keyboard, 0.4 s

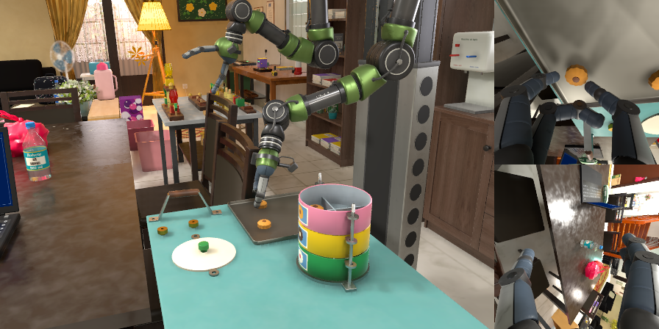R -156 142 1424, -76 59 -27, -56 -80 -20, 126, tips 0 -75 146, 12 74 147, -12 74 147. L 17 460 1087, -23 97 8, -7 7 -100, 9, tips 0 21 145, 12 -33 146, -12 21 97. Base. Camera 1288, -1 31 95, 100 3 0

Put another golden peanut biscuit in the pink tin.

L> f1 w1
